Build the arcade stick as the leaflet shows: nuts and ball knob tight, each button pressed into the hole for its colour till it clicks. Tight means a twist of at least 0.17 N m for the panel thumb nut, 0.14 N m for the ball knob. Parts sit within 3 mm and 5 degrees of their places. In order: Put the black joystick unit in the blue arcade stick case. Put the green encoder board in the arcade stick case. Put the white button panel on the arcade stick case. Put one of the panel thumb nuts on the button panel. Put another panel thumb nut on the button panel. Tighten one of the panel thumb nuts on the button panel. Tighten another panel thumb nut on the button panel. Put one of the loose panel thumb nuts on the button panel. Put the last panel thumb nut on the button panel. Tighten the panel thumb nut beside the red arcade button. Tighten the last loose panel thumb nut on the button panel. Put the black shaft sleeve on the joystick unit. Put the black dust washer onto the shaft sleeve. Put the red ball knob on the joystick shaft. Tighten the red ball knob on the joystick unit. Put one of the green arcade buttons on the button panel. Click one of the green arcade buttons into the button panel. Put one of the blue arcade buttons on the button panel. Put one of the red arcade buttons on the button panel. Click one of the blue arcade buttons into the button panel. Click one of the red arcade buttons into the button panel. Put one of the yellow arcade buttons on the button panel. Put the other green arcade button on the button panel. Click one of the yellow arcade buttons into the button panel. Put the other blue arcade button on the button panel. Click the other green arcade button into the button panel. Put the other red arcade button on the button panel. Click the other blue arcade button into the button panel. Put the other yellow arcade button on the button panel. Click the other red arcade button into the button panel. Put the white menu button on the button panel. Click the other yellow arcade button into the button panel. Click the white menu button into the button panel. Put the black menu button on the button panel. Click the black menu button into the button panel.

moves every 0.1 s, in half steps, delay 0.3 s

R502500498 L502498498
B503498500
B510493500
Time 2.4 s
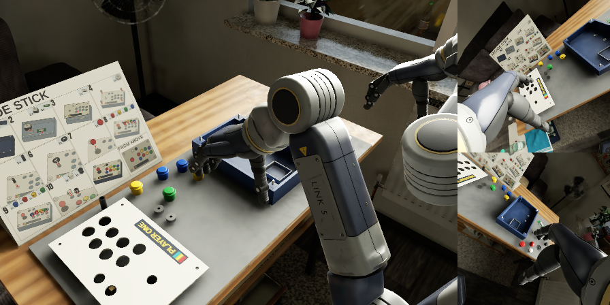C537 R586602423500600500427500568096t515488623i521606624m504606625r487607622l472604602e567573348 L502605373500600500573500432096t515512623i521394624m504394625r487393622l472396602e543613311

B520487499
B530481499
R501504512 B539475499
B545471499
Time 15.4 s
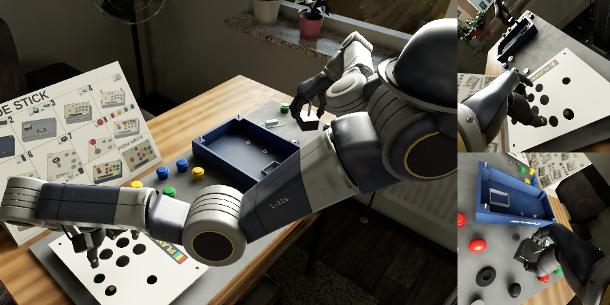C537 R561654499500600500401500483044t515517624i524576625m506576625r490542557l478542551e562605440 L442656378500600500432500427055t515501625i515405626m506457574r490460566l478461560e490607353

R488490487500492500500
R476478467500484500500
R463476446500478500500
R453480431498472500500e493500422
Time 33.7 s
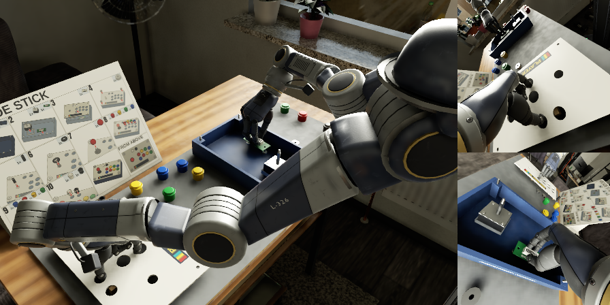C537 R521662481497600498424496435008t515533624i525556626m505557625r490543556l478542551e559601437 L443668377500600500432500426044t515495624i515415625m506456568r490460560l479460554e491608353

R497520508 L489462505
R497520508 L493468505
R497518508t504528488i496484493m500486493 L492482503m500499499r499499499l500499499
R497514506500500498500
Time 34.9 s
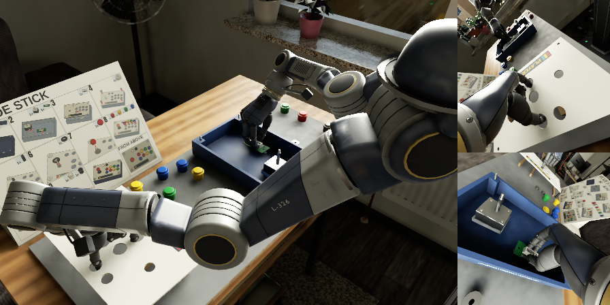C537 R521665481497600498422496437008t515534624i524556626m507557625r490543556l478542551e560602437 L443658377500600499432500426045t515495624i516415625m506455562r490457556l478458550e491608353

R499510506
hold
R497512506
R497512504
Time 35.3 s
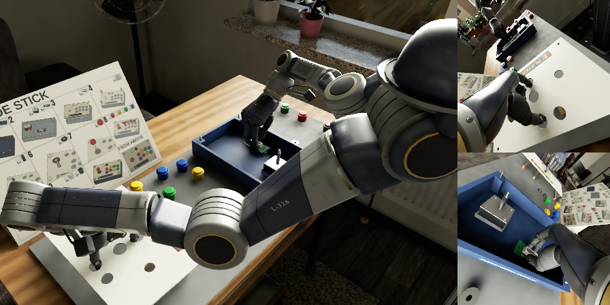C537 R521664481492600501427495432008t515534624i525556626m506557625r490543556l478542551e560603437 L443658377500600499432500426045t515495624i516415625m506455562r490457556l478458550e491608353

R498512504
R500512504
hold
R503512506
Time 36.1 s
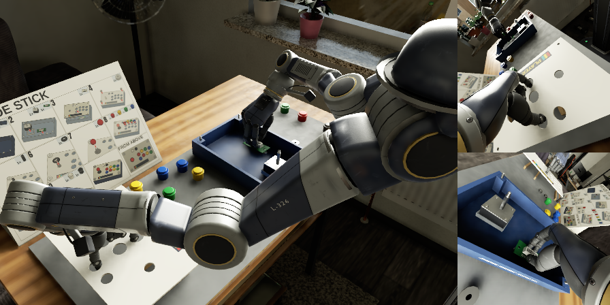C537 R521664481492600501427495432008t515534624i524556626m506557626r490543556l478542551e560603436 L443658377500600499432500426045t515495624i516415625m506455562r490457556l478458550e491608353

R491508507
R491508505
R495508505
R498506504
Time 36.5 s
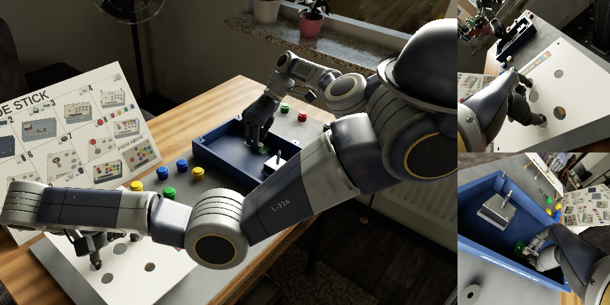C537 R521665482492600501427495432008t515533624i525556626m508557625r490543556l478542551e560603437 L443658377500600499432500426045t515495624i516415625m506455562r490457556l478458550e491608353

R498506504
hold
hold
R497510506 L502500514
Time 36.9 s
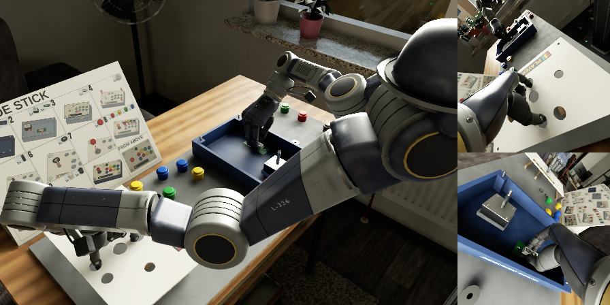C537 R521665482492600501427495432008t516533624i525556626m509557625r490543556l478542551e561603437 L443658377500600499432499426045t515495624i516415625m506455562r490457556l478458550e491608353

Rt503522492i497488495m497489494 L513498527
Rt501508498i499496499m499496498 L525494541
Rt500499500i500501500m500501500 L537490554
Rt500498500i500502500m501502500 L551488568
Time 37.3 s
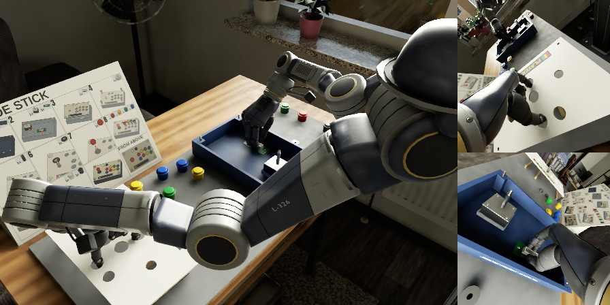C537 R521666481492600501427495431008t516533624i525556626m509557625r490543556l478542551e561603437 L444657378500600499432500426045t515495624i516415625m506455562r490457556l478458550e492609353

Rt500497500i500503500m501503500 L560488579
Rt500496500i500504500m501504500 L565486585502502498500
Rt500494500i499509500m499508500r500500503l500499504 L565486585
Rt500497500i499507500m498506500r500499503l500499503 L564486583
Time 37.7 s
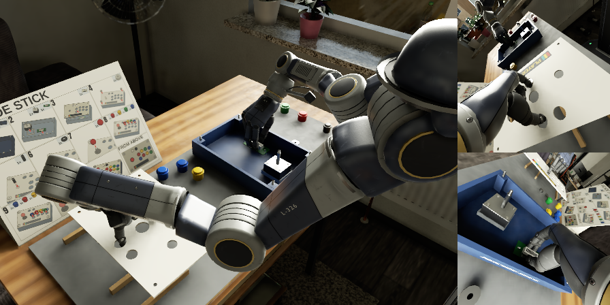C537 R521666481492600501427495431013t515531624i525558626m509559625r490543556l478542551e561603437 L455654390500600499432499426045t515495624i516415625m506455562r490457556l478458550e499616357

Rt500499500r500498507l501498506 L565486585
R495504507t500501500m498501500r500499503l501499503 L565486585
R495500507r500500502l500500503 L565486585
R495480505m499500500r500500502l500500502e489494455 L565486585
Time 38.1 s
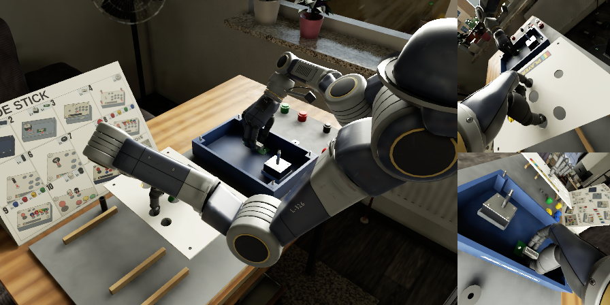C537 R522666481492600501427495431025t515526624i524566626m508566625r490542559l478541554e561604437 L470650408500600500432500427045t515494624i516415625m506455562r490457556l478458550e508621363

R497458506500502500500t500496500i500504500m500504500 L565486587
R507450509498514500500t500490500i500510500m500510500r500500502 L565488585
R520454512498526498500r500500502l501500501 L565490585i501524496
R528462515498534496500 L560490581502502500500
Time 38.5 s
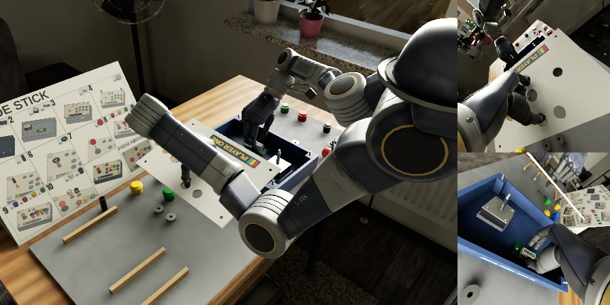C537 R522662482492600501427495432025t515527624i524567626m506567625r490541563l478540558e560602436 L485647426500600499432500427040t515493624i516420625m506455562r490457556l478458550e513623368

R534468516498536496500l501500501 L557490576
R536472516498534496500r500499501e493494444 L551492568
R538472516498534496500e494490450 L546496563
R540474517498536496500e496492454 L539498558
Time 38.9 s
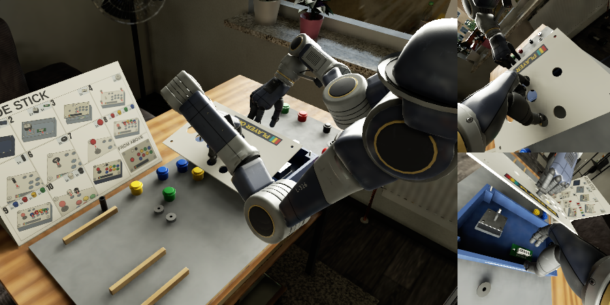C537 R527651483493600502415495448044t515517624i524576626m506576625r490541565l479539559e558600431 L500644444500600500431500428040t515493625i515421624m506455562r490457556l478458550e516623375

R541476519498536496500e495492460 L534498552
R540476517498534496500e496492464 L532500545t502467494i503520497
R540476517498534496500e496490468 L525504539t502468495
R541476519498534496500e495490472 L516514528i501515498
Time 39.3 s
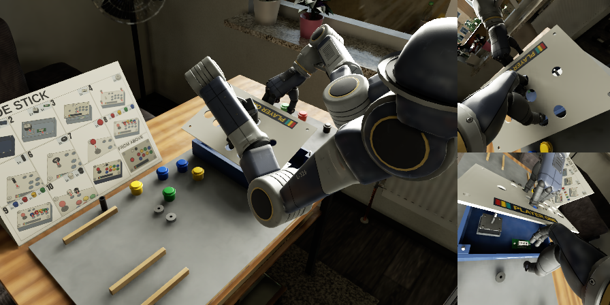C537 R536645486495600502405496470045t515517624i524577626m506577625r490540566l479539559e556598426 L509642455500600500431500428038t515492625i515423624m506455562r490457556l478458550e518620381

R541478519498534496500i500500499e495490476 L506522517
R543480519498536498500e496490480 L499520510t502468494
R543484519498534498500e496490482 L497516506
R536494516498528498500e496492486
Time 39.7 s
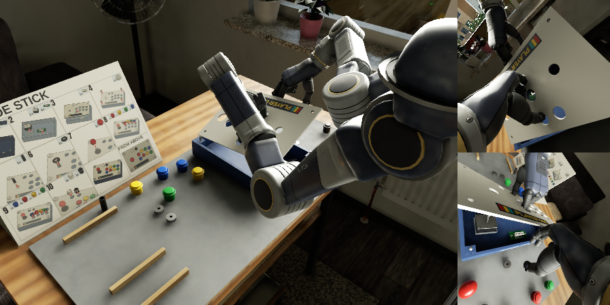C537 R547638489498600501400498499045t515517624i524577626m506577625r490540566l479539559e555596424 L515643462500600500431500428036t515491625i516426624m506455562r490457556l478458550e519619385

R528502513498522498500 Lt502470495
R513504510498512498500 L497506504
hold
Lt503469495
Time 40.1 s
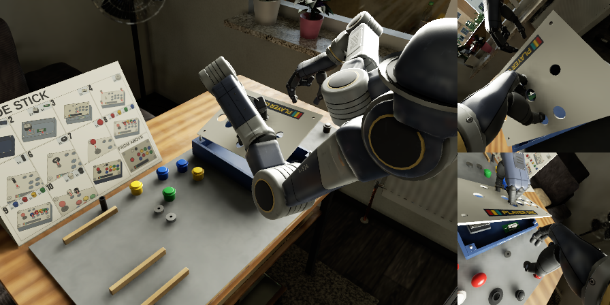C537 R556634492499600500403499523045t515517624i524576625m506577625r490540566l479539559e554594424 L515645463500600500431500428036t515491625i516425624m506455562r490457556l478458550e520620384

hold
L497504506498500496500
hold
hold
hold
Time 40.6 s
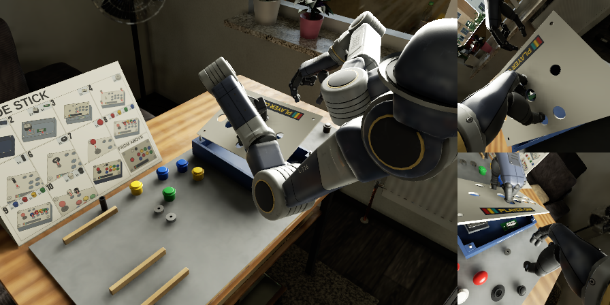C537 R557634493499600500403500526045t515517624i524576625m506577625r490540566l479539559e553593424 L515646463500600500431500428036t514491625i516425624m506455562r490457556l478458550e520620384

hold
hold
L495504507
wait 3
L497506506497500506500
L497508506493500513500
L499508506494498515500
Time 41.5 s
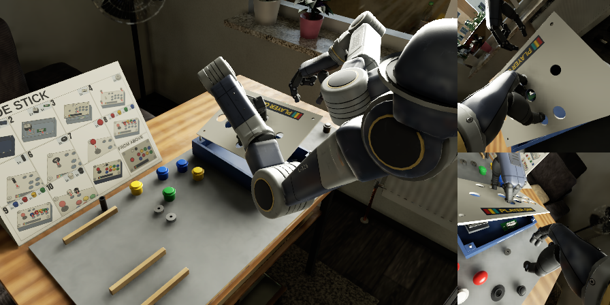C537 R557634493500600500403500526045t515517624i524576625m506577625r490540566l479539559e553594424 L515646463500600499431500428036t514491625i516425624m506455562r490457556l478458550e519619385

L499508506494498517500
L499508506492498517500t503468494
L497506506492498515500
L497506506492500515500
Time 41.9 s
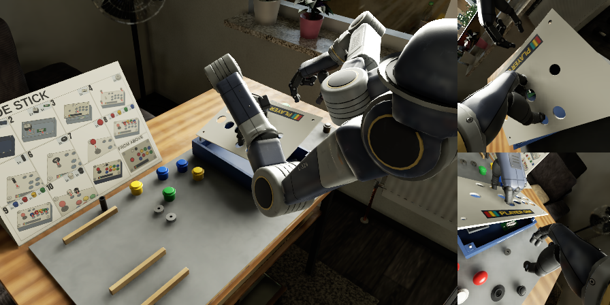C537 R557634493500600500403500526045t515517624i524576625m506577625r490540566l479539559e553594424 L515646463492600496432492427036t515491625i516425624m506455562r490457556l478458550e520619385

L499508506492500517500
L499508506492498517500
L499506506494498517500
L499506506494498517500
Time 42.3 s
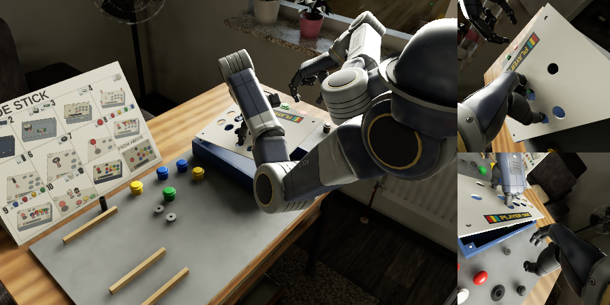C537 R557634493500600500403500526045t515517624i524576625m506577625r490540566l479539559e553594424 L515647463479597490435479427035t515491625i516425624m506455562r490457556l478458550e520619386

L499508506492498515500
L497506506495500509500
hold
hold
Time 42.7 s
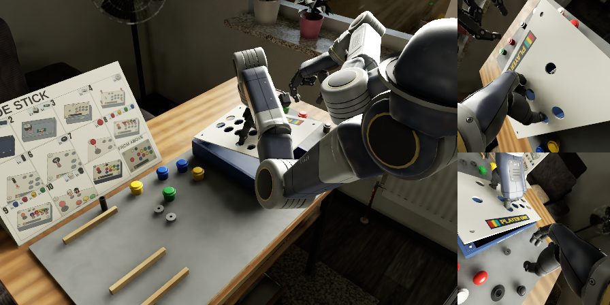C537 R557634493499600500403500526045t515517624i524576625m506577625r490540566l479539559e553594424 L515648462467593484440466428035t516490625i516426624m506455562r490457556l478458550e521618388

R498504502
hold
hold
hold
L497508506498502502500
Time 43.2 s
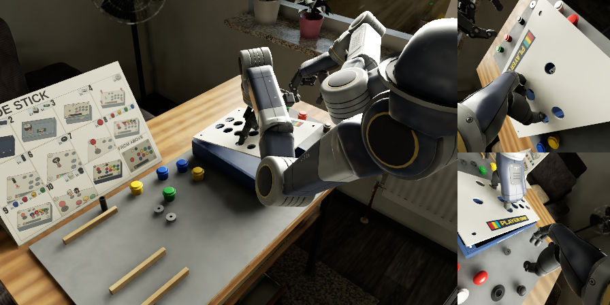C537 R557634493500600500403500526045t515517624i524576625m506577625r490540566l479539559e553594424 L514648462463591482441462428035t516490625i516426624m506455562r490457556l478458550e521618388

L497512506497504504500
L497514506495504505500
L497512506494504503500
L497512506
L497514506
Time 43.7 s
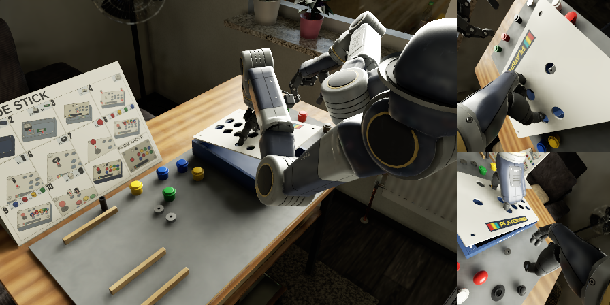C537 R557634493500600500403500526045t515517624i524576625m506577625r490540566l479539559e553594424 L514650462461590481441459430035t516490625i516426624m506455562r490457556l478458550e521618389

L498516504
L498516504
L497514506
L497514506t501470495i501516498
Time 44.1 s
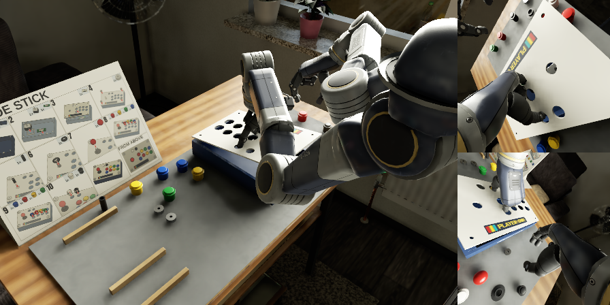C537 R557634493499600500403500526045t515517624i524576625m506577625r490540566l479539559e553594424 L514652462459589480441457432035t516490625i516426624m506455562r490457556l478458550e521617389

L499516506
L498516504
hold
hold
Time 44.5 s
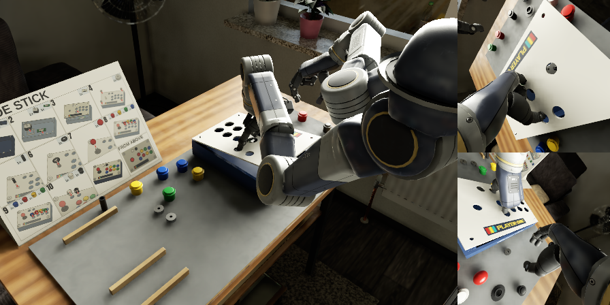C537 R557634493500600500403500526045t515517624i524576625m506577625r490540566l479539559e553594424 L514654462459589480441457432035t516490625i516425624m507455562r490457556l478458550e521618389

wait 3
L499508506
L499514506
L497516506
L497514506
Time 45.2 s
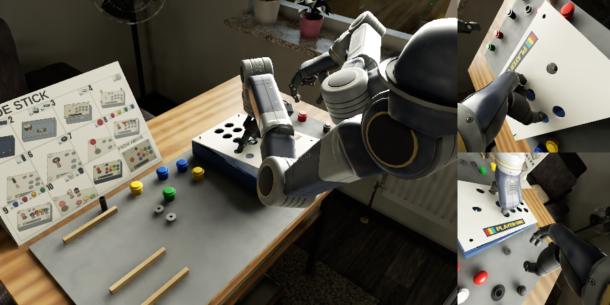C537 R557634493499600500403500526045t515517624i524576625m506577625r490540566l479539559e553594424 L514656462459589480441457432035t516490625i516425624m507455562r490457556l478458550e522618388

L497514506
L497516504
L497516504
L497516506
